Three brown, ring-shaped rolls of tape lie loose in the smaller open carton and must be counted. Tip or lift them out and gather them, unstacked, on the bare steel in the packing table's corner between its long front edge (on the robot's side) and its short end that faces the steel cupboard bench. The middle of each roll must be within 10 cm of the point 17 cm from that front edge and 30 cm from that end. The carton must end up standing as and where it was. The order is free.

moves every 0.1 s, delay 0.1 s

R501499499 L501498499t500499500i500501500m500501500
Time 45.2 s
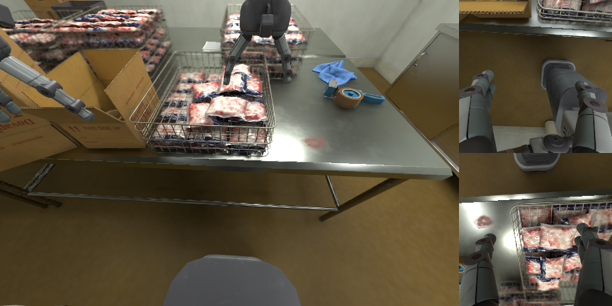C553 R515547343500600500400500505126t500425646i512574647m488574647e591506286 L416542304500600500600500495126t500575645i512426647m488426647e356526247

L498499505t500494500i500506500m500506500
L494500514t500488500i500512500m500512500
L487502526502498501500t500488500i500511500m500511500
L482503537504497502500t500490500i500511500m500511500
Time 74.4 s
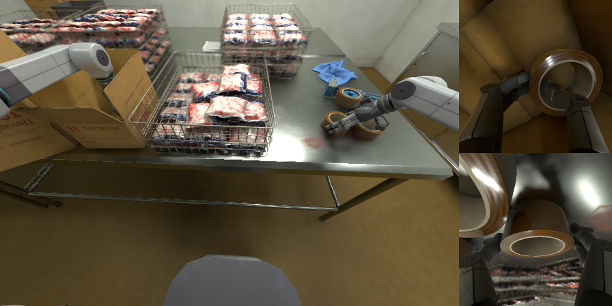C553 R613610373466585541423500436112t500437646i512565647m488567647e641549252 L387609387498600508555494583013t500514645i512485647m488483646e378541289

R500467498t500495500m500501500 Lt500501500i500499500m500504500
R492461497 Lm500504500
R483458496500499500500 Lt500494498i500505499m500502499
R472459496500497499500 Lt500484494i500511496m500508497
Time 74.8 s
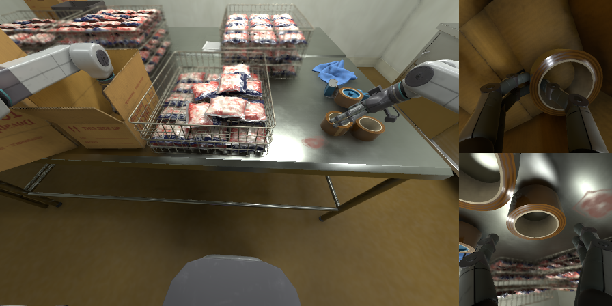C553 R611597372466585541423500436123t500430646i512569647m488570647e641545251 L387609387498600508555494583012t500515646i512484647m488487647e378541289

R466464496499495499500m500500499 Lt500477489i500517493m500514494
R460467497499492499500 Lt500477487i500518492m500517492
R458471496499490499500e491487516 L500497499t500478488i500519492
R457473496500489499500 L500488499
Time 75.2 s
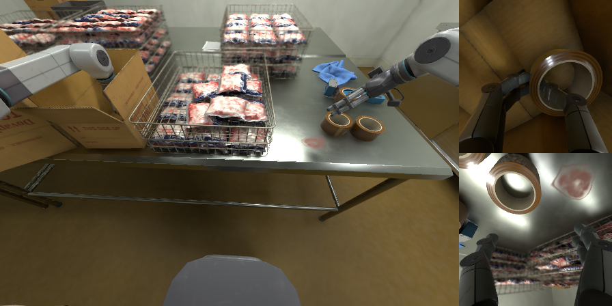C553 R597583371464586537429500430123t500429646i512569647m488569647e639542255 L387609387498600508555494583008t500511645i512485646m488487646e378541289

R457473496500488498500 L500476498
R457473496499487498500 L498461494
R458472496499487498500 L497449491
R458472495499487499500e482487525 L495439487
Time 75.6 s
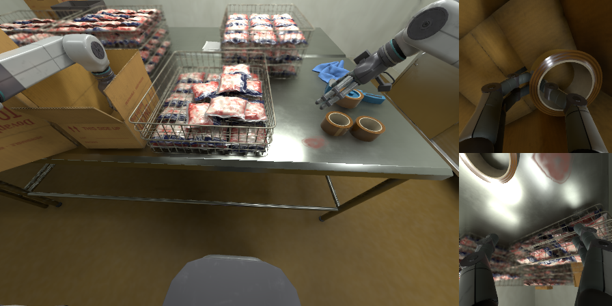C553 R579573369461587530442501419123t500429646i512569647m488570646e635537263 L387599386498600508555495583008t500511645i512485646m488487646e377536287

R458473495499488499500e481484523 L493436483
R458472495500488498500 L493434481
R458471495500487498500 L493433481
R458472494499487498500 L494434480500501500500
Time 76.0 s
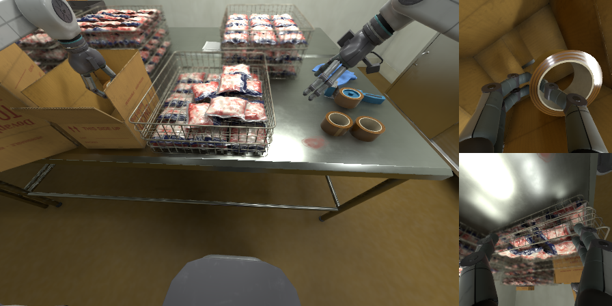C553 R562562368458588522457502410123t500429646i512569647m488570646e627531271 L384573380498600508555494583008t500511645i512485646m488487646e375527281

R459473496499488498500 L497436481500504499500
R459473495499488499500e472485523 L510439480501509498500
R458471494499487499500e469483522 L525443479502513497500e504481493
R459471494500487498500e467483523 L543455479503517496500
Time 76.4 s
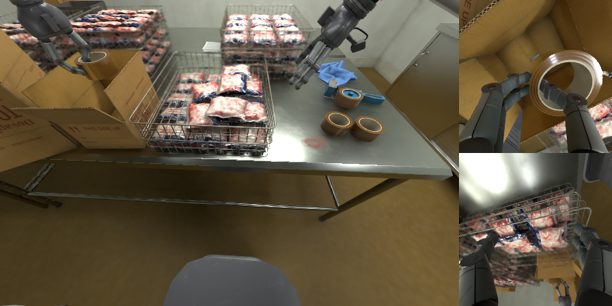C553 R545551366457589513474501403123t500429646i512569647m488570646e617525280 L386548372501600509562492578008t500511645i512485646m488487646e374519277

R459470494500487498500e464485522 L555467481503519495500
R464475494500489499500e467488518 L562483485502519495500
R467477495499490499500e467488515 L567490487502519495500
R475484496499492499500e472491512 L566499489502518495500
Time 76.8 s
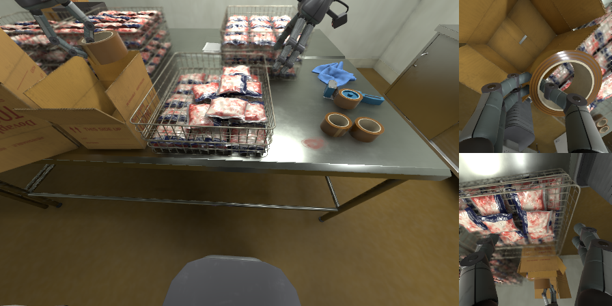C553 R528540364458591505491501400123t500429646i512569647m488570646e604520287 L408537366510599512579485559008t500511645i512485646m488487646e376517277

R478481497500493499500 L567498490503519495500
R478482495500493499500 L567500489503519495500
R474482494500493499500 L567500488503518495500
R467480494500493499500 L566500489503518495500
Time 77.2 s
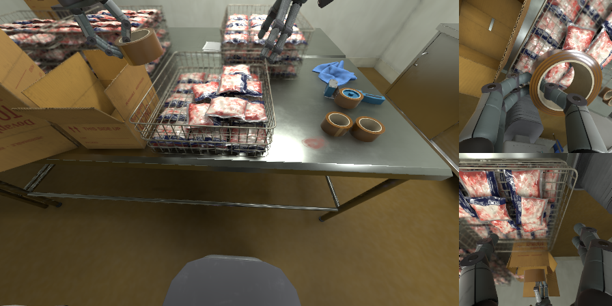C553 R518534363460591499502500400123t500429646i512569647m488570646e593515290 L435538362519597512591478536008t500511645i512485646m488487646e380517281

R461479494500493499500e457488508 L565500490503517495500e521498518
R458481494500494499500e454487507 L562500491502514496500e524496517
R458485494500496500500e455491505 L557499491501510497500e525495518
R463493495500498500500e463496504 L546499492501505498500
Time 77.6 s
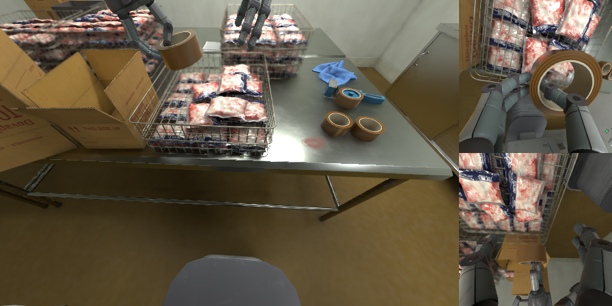C553 R502526361461592495511500401123t500429646i512569647m488570646e577510292 L461538359526596510595472515008t500511645i512485646m488487646e388515287

R469500496e471501504 L533499494501502499500
R478505497e480502504 L517498496
R485506498
R494504499 L500498498500500499500
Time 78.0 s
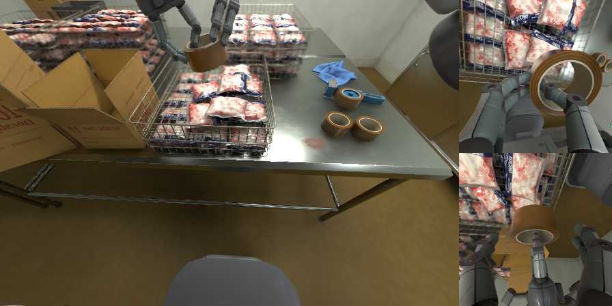C553 R490527360462592495512499401123t500429646i512569647m488570646e569510293 L473539357528596509595471511008t500511645i512485646m488487646e392514290

hold
L501498498
hold
hold
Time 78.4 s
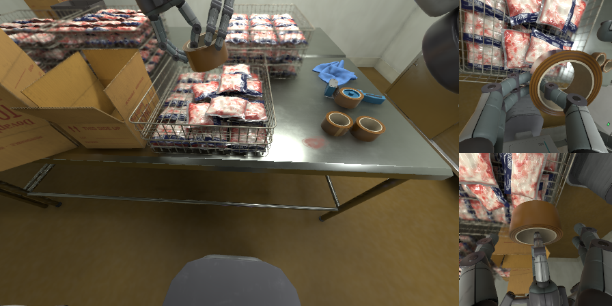C553 R489528360461592495512500401123t500429646i512569647m488570646e569510293 L473538357528595509595471511008t500511645i512485646m488487646e392514290

L501498499
R498502497500500499500t500505500i500496500m500495500
R493509495501500496500
R490515493501500494500i500496500m500495500
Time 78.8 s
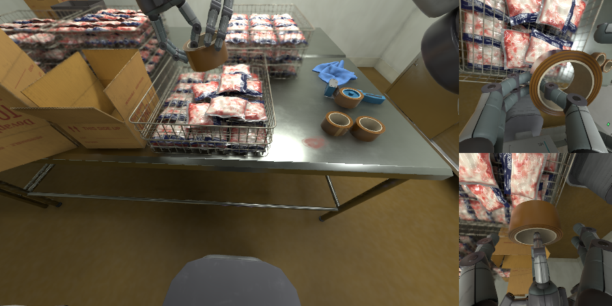C553 R487529359463593495512500401116t500433646i512566647m488566647e568510294 L473538357528595509595471511008t500511645i512485646m488487646e392514290

R491518494501500494500t500502500i500496500m500495500
R494515496500500496500t500502500i500496500m500495500
R498509498t500502500i500496500m500495500
R500504498t500503499i500496499m500495500
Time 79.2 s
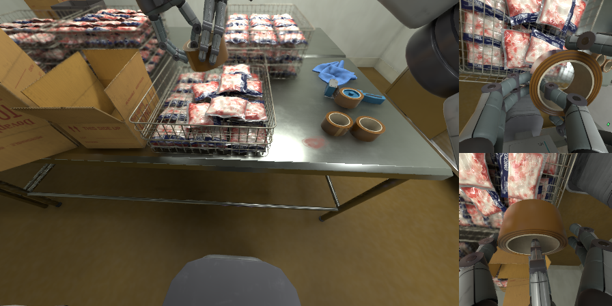C553 R484536358469595496512499401108t500436646i512561647m488560647e566512294 L473538357528595509595471511008t500511645i512485646m488487646e392514290

Rt500503499i500496499m500495500
Rt500499500i500496500m500495500 Lt500479489m500518492
Ri500495500m500495500
Ri500494500m500495500
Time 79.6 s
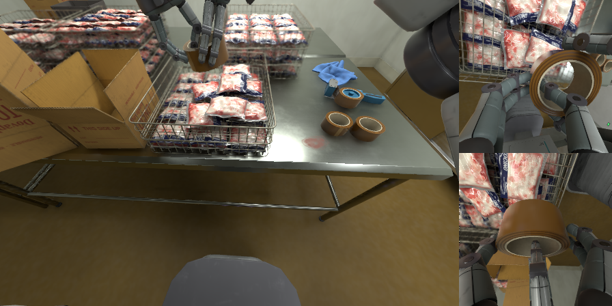C553 R484536358469595496512499401103t500436645i512556647m488554646e566512295 L473538357528595509595471511008t500511645i512485646m488487646e392514290

Ri500495500m500495500
Ri500495500m500495500
Ri500494500m500500501
Rt500509501i500496501m500496501
Rt500520501i500489500m500488500
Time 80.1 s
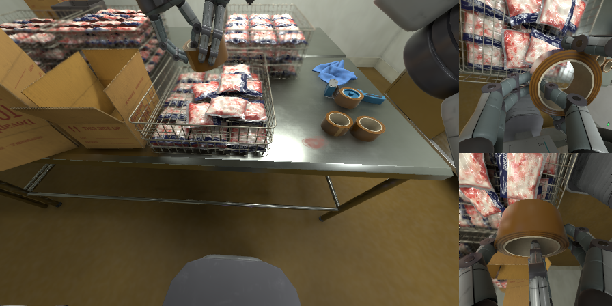C553 R484536358469595496512499401100t500435646i512552646m488552647e566512295 L473538357528595509595471511008t500511645i512485646m488487646e392514290

Rt500529501i500482500m500480499
Rt500529500i500478499m500477498
Rt500529500i500476499m500476498
Lt500489495i500510496m500509496
R501497498 Lt500499500i500501500m500501500
L501497499t500501500i500499500m500499500
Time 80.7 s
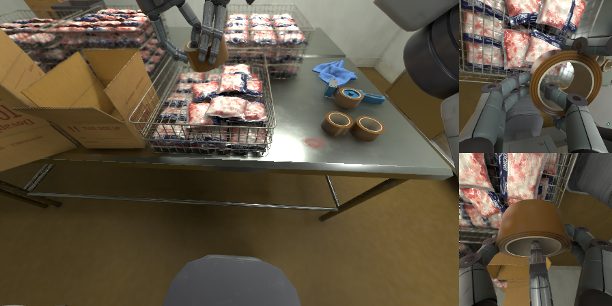C553 R484536358469595496512499401096t500439645i512552647m488551647e566512295 L473538357528595509595471511009t500512645i512485646m488486646e392514290

R501497498501500500500 Lt500501500i500498500m500498500
Lt500502500i500498500m500498500
Li500498500m500498500
R504504499 L499493498t500510500i500492500m500492500
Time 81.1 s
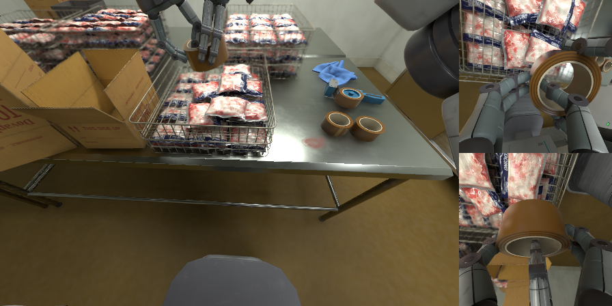C553 R484536358470595496512500401096t500439645i512552647m488551647e566512295 L473538357529595509595471511014t500514646i512482647m488484646e392514290

R507515499e508506503 L497485498t500511500i500491500m500491500
R519525498e524509502 L488477498i500494500m500493500
R536527495500501500500 L473474499t500505500
R553523494500504501500 L460477500
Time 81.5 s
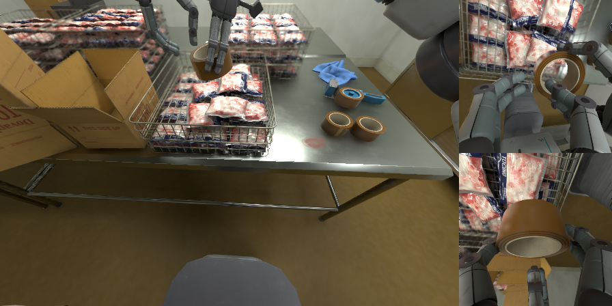C553 R492545358470595496512500401096t500439645i512552647m488551647e577515295 L467530357529595509595470511033t500525646i512475647m488476647e391512288

R562516492501508501500e561512488 L455484501
R569513491502515502500e567511480 L457491501
R570511490502521503500e567510471 L467494500
R568512490502525503500e561510466 L482497499
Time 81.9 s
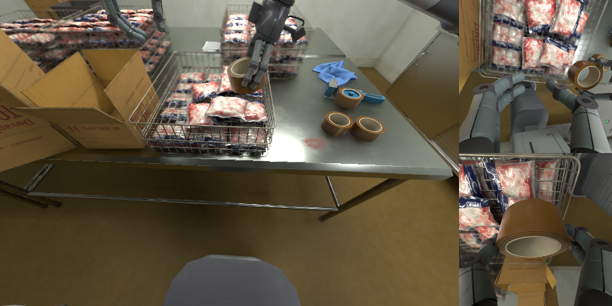C553 R517552355467594505492503400096t500439645i512552647m488551647e604520287 L450527358529595509595470511034t500526646i512475647m488475647e384513284

R570512490503528503500e559512460 L492498499
R569513490503529504500e553515458
R567515490503528504500e547518456
R566515491503528504500e540518456
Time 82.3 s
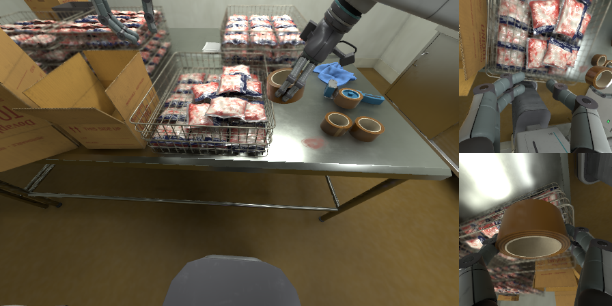C553 R545558352467592523454505412096t500439645i512552647m488551647e627525269 L448526358529595509595471511034t500526646i512475647m488475647e383514283

R566516491503529503500e536520454
R566518490503529503500e531523455
R564519491503529503500e525523457
R564522491503528503500e521523458
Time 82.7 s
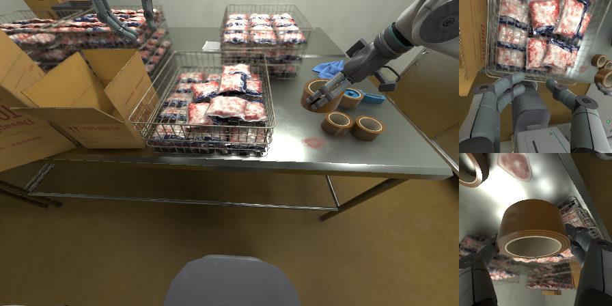C553 R572566349475589539421505438096t500439645i512552647m488551647e641535249 L448526358529595509595471511034t500526646i512475647m488475647e383514283

R560523492503527503500e516522461
R555521492503525503500
R545519493502521503500
R538517494502518502500
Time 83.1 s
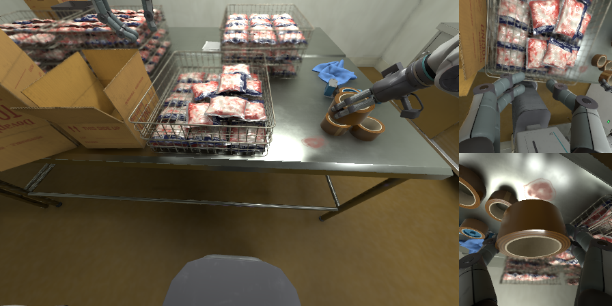C553 R595575347486586549405503469096t500439645i512552647m488551647e646543233 L448526358528595509595471511034t500526646i512475647m488475647e383513283

R535518495502517501500
R537523495502515501500
R542532495502514502500
R538543495501511502500
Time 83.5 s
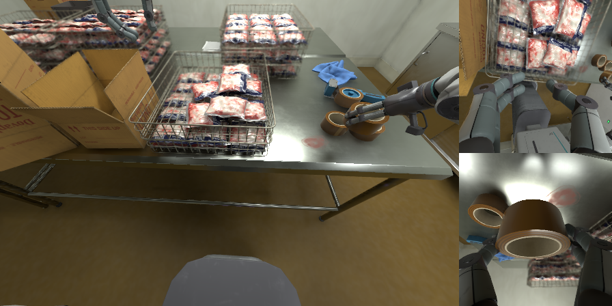C553 R611586346496585553400501491096t500439645i512552647m488551647e648548224 L448526358528595509595471511034t500526646i512475647m488475647e383513283

R526551496501506500500
R513549497
R504541498500501500500
R500528499
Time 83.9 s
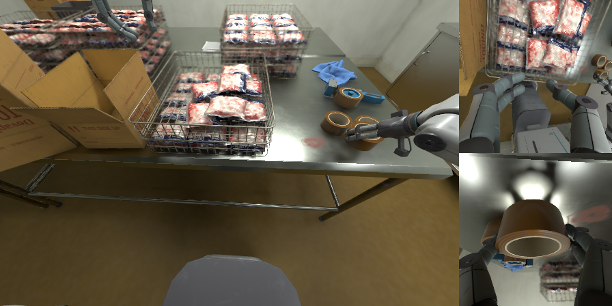C553 R619606345498584554400500497096t500439645i512552647m488551647e648551220 L448526358528595509595471511034t500526646i512475647m488475647e383513283

R498519499
R499511499
hold
hold
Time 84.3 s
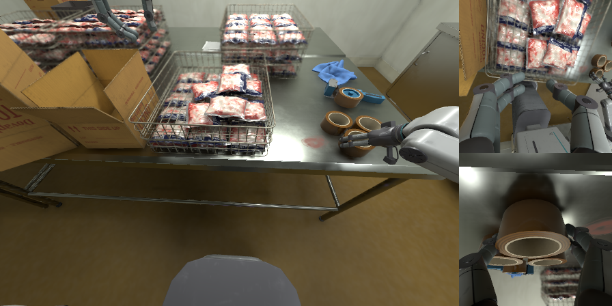C553 R619612345498584554400500497096t500439645i512552647m488551647e648551221 L448526358528595509595471511034t500526646i512475647m488475647e383513283

hold
R499499499
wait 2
R498499499
hold
R498499499
hold
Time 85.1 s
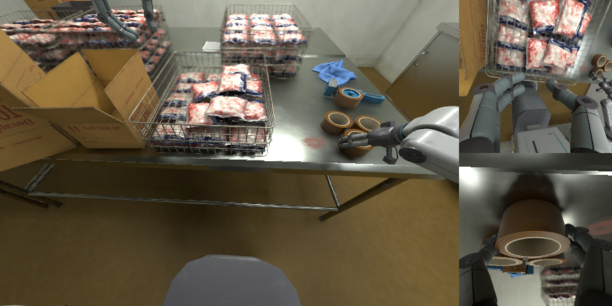C553 R618612345498584554400499497096t500439645i512552647m488551647e648551221 L448526358528595509595471511034t500526646i512475647m488475647e383514284

hold
R500497499t500522501i500482499m500482499
R500496499t500508501i500494500m500494500
R500496499t500499500i500501500m500501500
Rt500499500i500501500m500501500
Rt500498500i500502500m500501500
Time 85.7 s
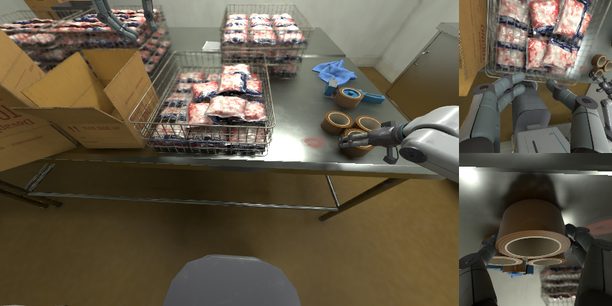C553 R619612345498584554400500497100t500437645i512553646m488553647e648551221 L448526358528595509595471511034t500526646i512475647m488475647e383513283

R499495499t500498500i500502500m500502500 L498499498
R499486499t500496500i500507500m500507500
R500474498t500493500i500512500m500513500
R500458494t500495501i500513500m500513500
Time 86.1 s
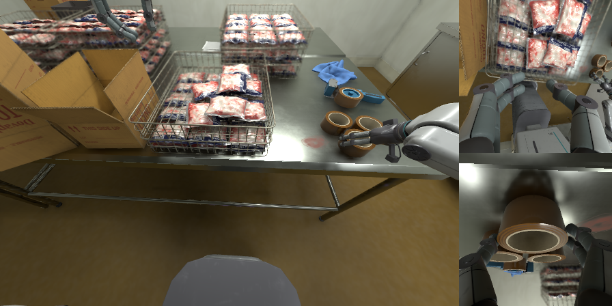C553 R619607345498584554400500497111t500432645i512560647m488560647e648551220 L447526358528595509595471511034t500526646i512475647m488475647e383514283

R500447488t500496500i500509500m500509500
R499444479
R500451472500500500500t500499500
R500461474t500501500e499506484 Le502499502
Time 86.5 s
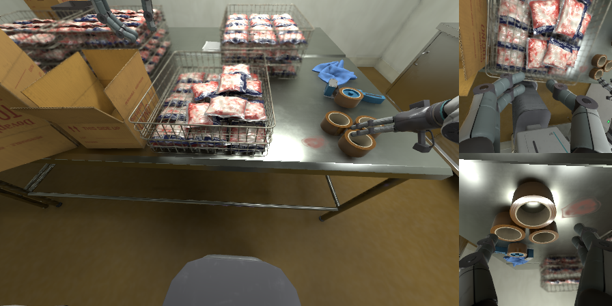C553 R619586337498584554400500497124t500428645i512569647m488569647e648550214 L447526358528595509595471511034t500526646i512475647m488475647e383514283

R500472480t500501500
R499485489
hold
hold
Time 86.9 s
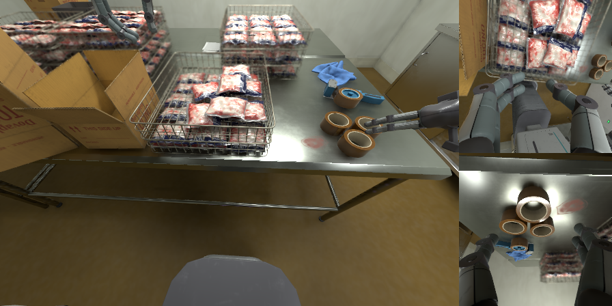C553 R619580332498584554400500497123t500430645i512569647m488569647e648553211 L447527358528595509595471511034t500526646i512475647m488475647e383514284

hold
hold
hold
hold
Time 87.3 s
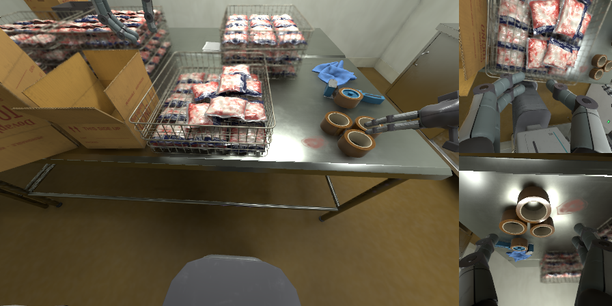C553 R619580332498584554400500497123t500430645i512569647m488569647e648553211 L447527358528595509595471511034t500526646i512475647m488475647e383514284

R500498499
hold
hold
hold
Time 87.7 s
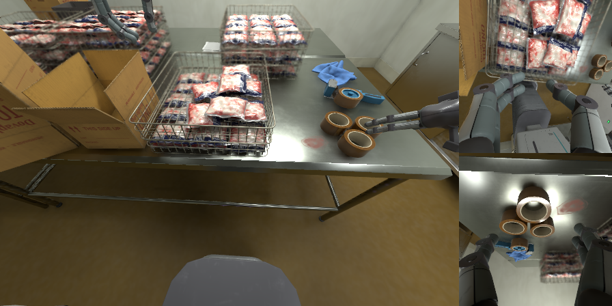C553 R619580332498584554400500497123t500430645i512569647m488569647e648553210 L447527358528595509595471511034t500526646i512475647m488475647e383514283

hold
hold
hold
hold
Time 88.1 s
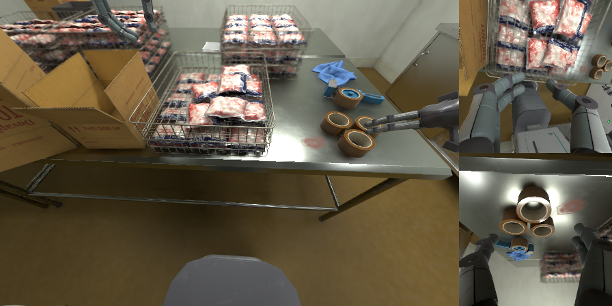C553 R619580332498584554400500497123t500430645i512569647m488569647e648553211 L447527358528595509595471511034t500526646i512475647m488475647e383514284

done
